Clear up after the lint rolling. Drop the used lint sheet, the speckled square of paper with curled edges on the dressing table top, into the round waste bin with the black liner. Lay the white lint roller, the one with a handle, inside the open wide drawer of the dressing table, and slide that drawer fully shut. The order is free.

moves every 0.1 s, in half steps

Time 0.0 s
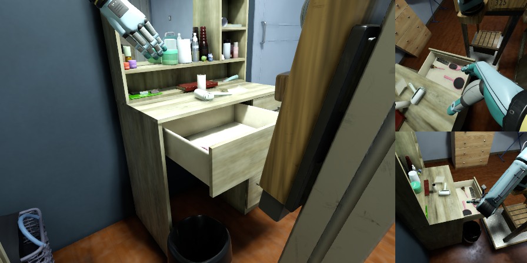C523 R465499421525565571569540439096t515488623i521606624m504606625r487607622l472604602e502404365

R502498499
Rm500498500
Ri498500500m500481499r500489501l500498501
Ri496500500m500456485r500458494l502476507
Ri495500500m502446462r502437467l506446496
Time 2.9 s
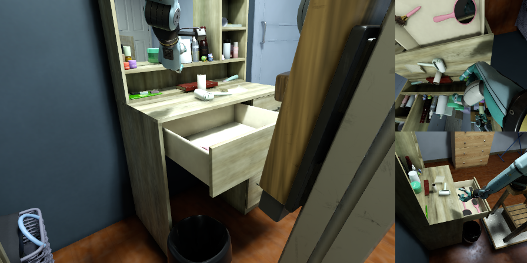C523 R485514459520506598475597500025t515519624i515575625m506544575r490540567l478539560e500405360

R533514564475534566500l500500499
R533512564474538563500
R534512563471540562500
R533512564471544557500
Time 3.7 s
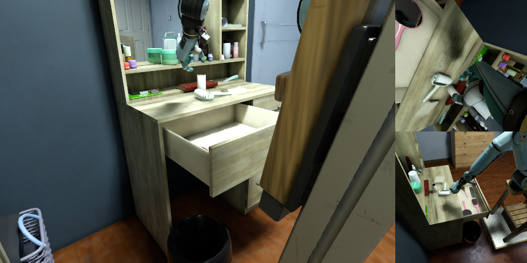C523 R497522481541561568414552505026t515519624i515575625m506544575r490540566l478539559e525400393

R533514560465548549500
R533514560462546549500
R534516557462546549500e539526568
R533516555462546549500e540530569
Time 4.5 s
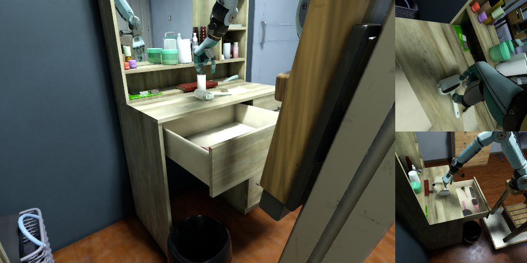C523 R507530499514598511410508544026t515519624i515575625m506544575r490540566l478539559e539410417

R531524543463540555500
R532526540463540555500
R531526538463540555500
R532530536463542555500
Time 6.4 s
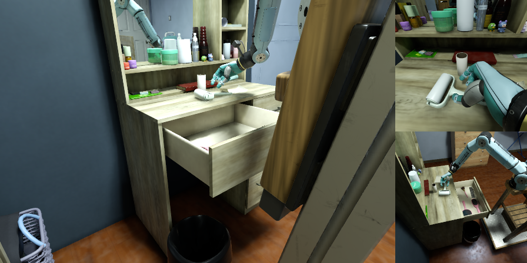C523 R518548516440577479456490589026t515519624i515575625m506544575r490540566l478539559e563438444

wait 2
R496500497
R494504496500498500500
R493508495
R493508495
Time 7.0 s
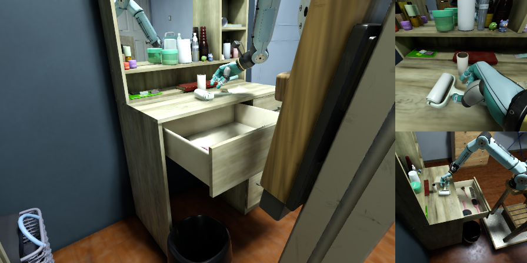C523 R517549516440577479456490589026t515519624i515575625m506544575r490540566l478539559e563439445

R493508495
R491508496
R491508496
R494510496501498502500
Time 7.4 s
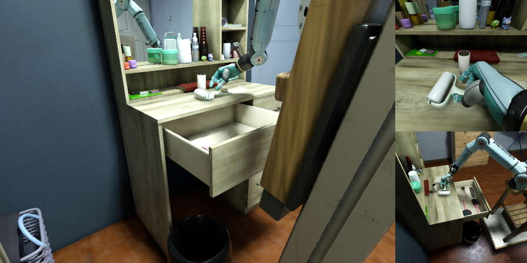C523 R516551515440577479456490589026t515519624i515575625m506544575r490540566l478539559e563440445

R496510497
R498512496
R500510496502500499500
R501512497
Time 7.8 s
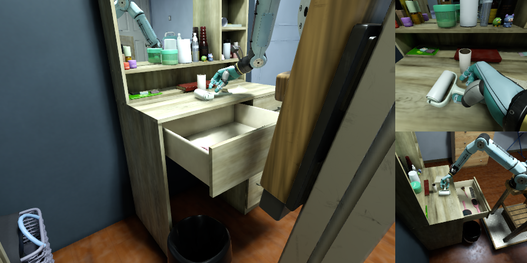C523 R515553515440577479455489589026t515519624i515575625m506544575r490540566l478539559e563442446

R501510497
R499512498
R499510498
R499512498
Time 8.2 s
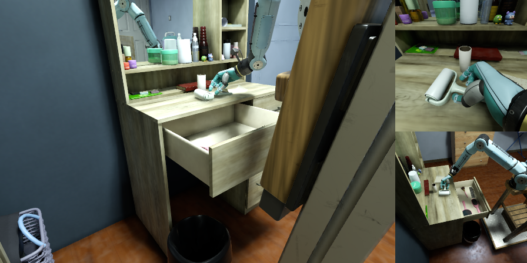C523 R515556515440577479455489589026t515519624i515575625m506544575r490540566l478539559e563444447

R501512497
R501512497
R501510497
R499510498
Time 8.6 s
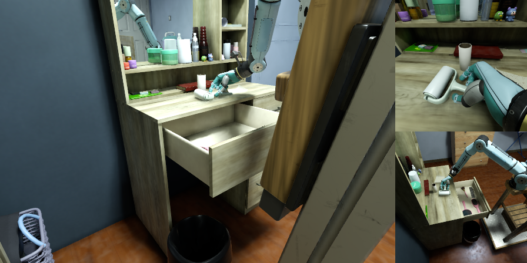C523 R515558515440577479455489589026t515519624i515575625m506544575r490540566l478539559e563446448

R499510498
R499510498
R501510497
R501512497
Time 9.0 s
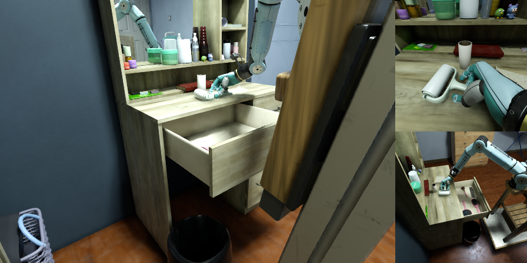C523 R515560515440577479455489589026t516519624i515575625m506544575r490540566l478539559e563447449

R499496498
Rt497499501
Rt496499501
Rt497499500
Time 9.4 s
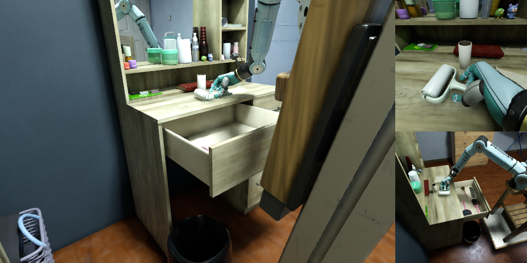C523 R515560515440577479455489589026t516519624i515575625m506544575r490540566l478539559e563447449

Rt497499500
hold
R501496497500500500500t499504500i500498500
Rt500505500i500496500
R501494497t500505500
Rt500505500i500496500
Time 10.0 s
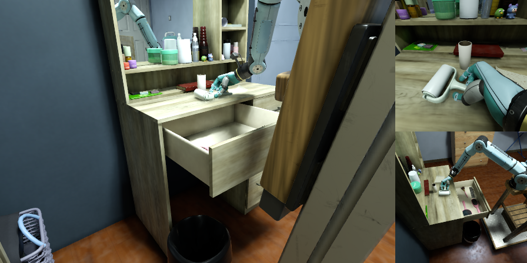C523 R515560515440577479455490589019t515523625i515571625m506544575r490540566l478539559e563447448

Rt500505500i500496500
Rt500505500
Rt500505500i500496500
Rt500505500
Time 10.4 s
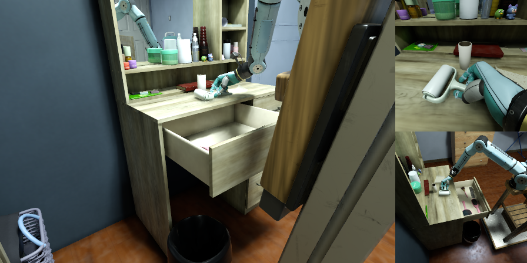C523 R515559515440577479455489589011t515529625i516567625m506544575r490540566l478539559e563447448

Rt500505500i500496500
Rt500505500i500496500
Rt500500499i500498500
Rt500506498i500495499m500500499
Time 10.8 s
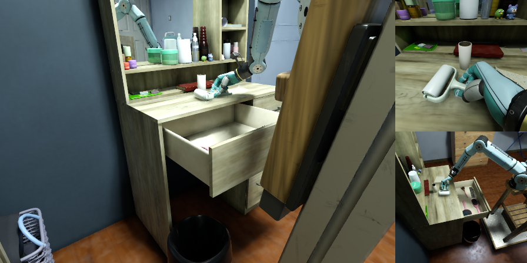C523 R515559515440577479455489589008t515531625i515565626m506544575r490540566l478539559e563447448

Rt501513496i502489497m500500497r500500497l501501498
Rt501518494i502484494
Rm500500497r500500497l501501497
Ri502484495m500500497r500500497
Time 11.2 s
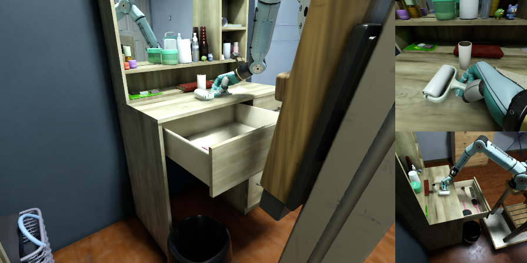C523 R515559515440577479455489589005t515534624i515564625m506544571r490540562l479540556e563447448

Rm500500497l500500498
R504492491t502516495m500500497r500500497l500500498
R514484479
R529470460m500500497r500501497l500501498
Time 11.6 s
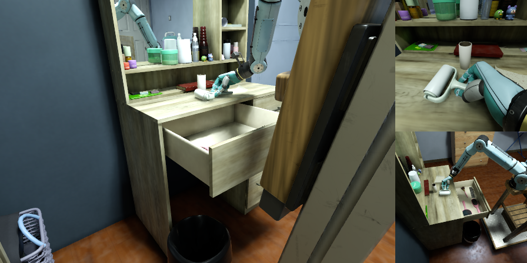C523 R516559514440577479455489589005t515534624i515564625m507544568r490540560l479540554e563446448

R548454440
R563446421m500500497r500501498l500501498
R574444406
R577458396m500501498r500501499l500501498
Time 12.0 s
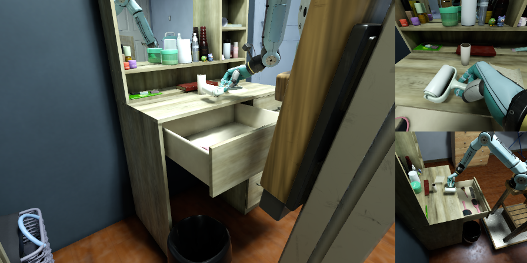C523 R526551502440577479455489589006t515533624i515564625m507544565r490541557l478541552e568434442

R581480389
R578504389498500501500
R573522393m500500499r499501499
R561528408
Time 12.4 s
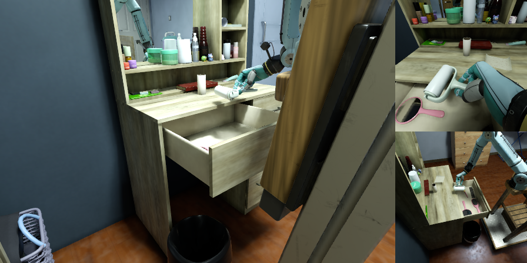C523 R541551482440577479456489589006t515533624i515564625m507545563r490542556l478542551e576428436

R547524429
R530516453
R514506475
hold
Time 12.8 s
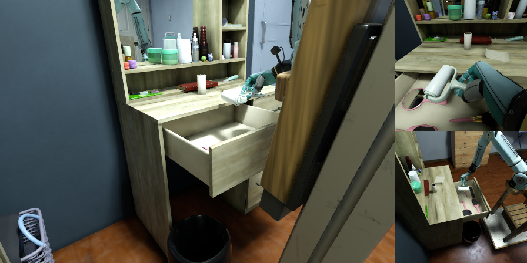C523 R546554474440577479456489589006t515533624i515564625m507545563r490543556l478542551e580429436

hold
hold
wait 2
R500508496503498496500
R498522492506498490500
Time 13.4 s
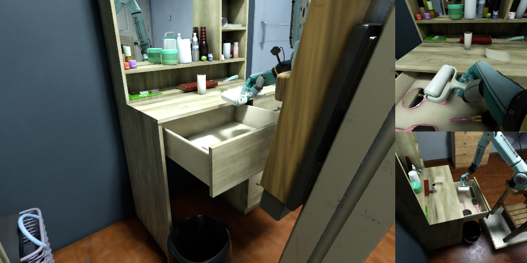C523 R546554474440577479455490589006t515533624i515564625m507545563r490543556l478542551e580429436

R494544488511496481500
R490562485514496475500
R488582490516494469500
R489590501518494469500
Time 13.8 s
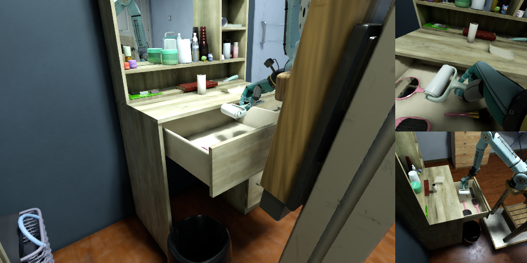C523 R545567473454587484451489586006t515533624i515564625m507545563r490543556l478542551e577433439

R493590522517494471500
R498584539513496478500
R502574553510496484500
R504566556507498487500
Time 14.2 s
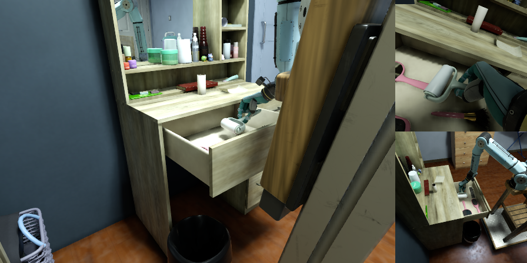C523 R545582480466593490447490584006t515533624i515564625m507545563r490543556l478542551e572443446

R505556545507498492500
R504548529
R502544513503500496500
R500542504
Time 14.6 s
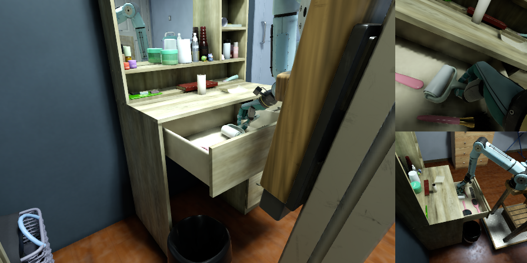C523 R546590485468595491446490584006t515533624i515564625m507545563r490543556l478542551e570453451

R500538500
R499534498t501512496i502488496
R499522498t500504499i501496499
Rt499500500i500501500
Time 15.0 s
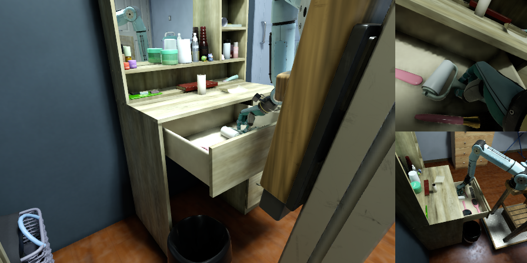C523 R545597485469595491446490584006t516533624i515564625m507545563r490543556l478542551e570459453

Rt500499500
Rt500499500
Rt500499500i500501500
Rt500497500i500503500
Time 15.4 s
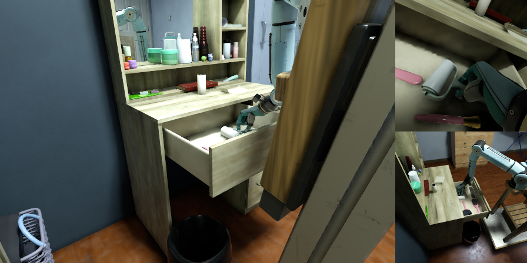C523 R545597485469595492446490584010t515531624i515567625m507545563r490543556l478542551e570459453

Rt500491500i500507500m500499503r500499502l500499502
Rt500491500m500499506r500499504l500499503
Ri500503500m500500506r501497505l500499503
Rm500500506r500499506l501498505
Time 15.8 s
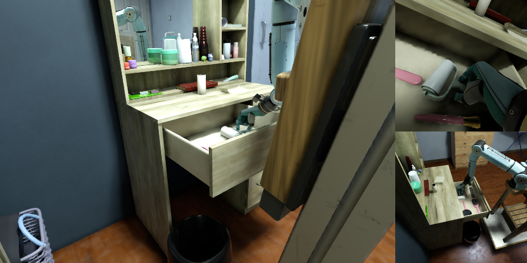C523 R545597485469595492446490584021t515522624i515573625m507544569r490540561l478541554e570459453

Rm500500506l501499503
Rr500501503l500500503
Rr500500502l500500502
Rr500500502
hold
Rl501500501
hold
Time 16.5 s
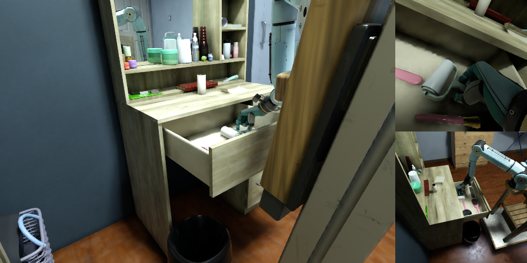C523 R545597485469595492446490584022t515522624i515573625m507544574r490540566l479540559e570459453

R499494498l501499501
R501482497
R503464496501502502500t500502500i500499500
R511438490505504504500t500505500i500495500
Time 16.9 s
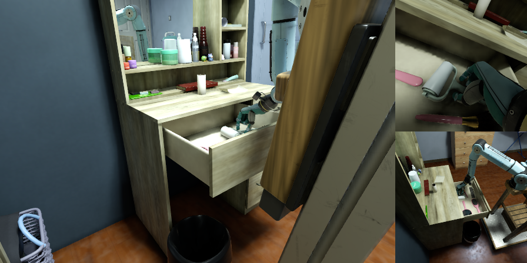C523 R546595485469595492446490584021t515522624i515572625m507544574r490540566l479539560e570457452

R524418481508510507500t500509500i500492500
R543406465515516512500t500505500i500493500
R562404450520522517500t500504500i500495500
R574406438522524520500t500500499i500499500
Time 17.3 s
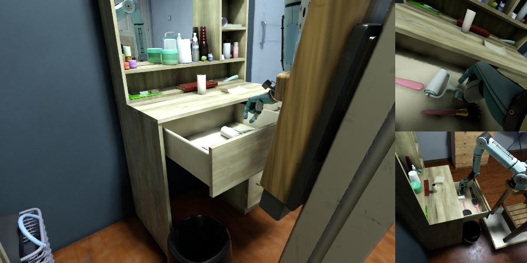C523 R553578480462592504456478587010t515529624i515564625m507544574r490540566l479539560e577445447

R580410432522526520500t500506499i501494499m499500499r500500499l500500499
R581412430522526520500t499500500i500498500m499500500r500499500l500501500
R583416429521524519500t500499500r500500501l500500501
R584422426519522520500t501505499i501494499m500500499r500500499l500500499
